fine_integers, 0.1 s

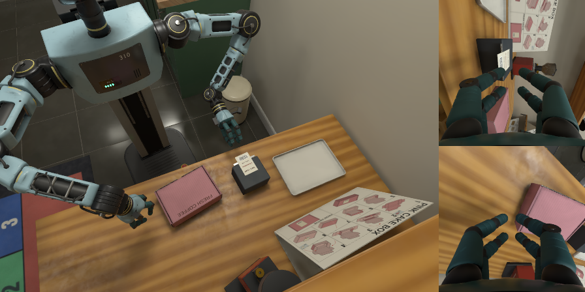R 522 -133 941, 2 16 -99, -39 91 14, 11, tips 18 -14 131, 19 14 131, -19 14 131, -19 -14 131. L 416 299 910, 97 -5 -24, 24 -1 97, 20, tips 19 18 131, 19 -18 131, -19 -18 131, -19 18 131. Base. Camera 804 -8 1795, -40 24 -89, 49 87 2
52186,-13334,94146,-6154,30169,2351,1129,1849,-1371,13119,1857,1378,13097,-1857,1352,13093,-1857,-1418,13093,41629,29910,91017,14104,13511,10476,2038,1856,1832,13133,1857,-1826,13129,-1857,-1809,13122,-1857,1807,13126,0,0,0

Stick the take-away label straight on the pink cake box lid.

52182,-13337,94148,-6154,30168,2356,1151,1849,-1363,13124,1857,1407,13107,-1857,1383,13104,-1857,-1367,13106,42753,30070,89554,14104,13509,10475,2038,1856,1858,13060,1857,-1853,13085,-1857,-1825,13097,-1857,1855,13100,-1,5,2
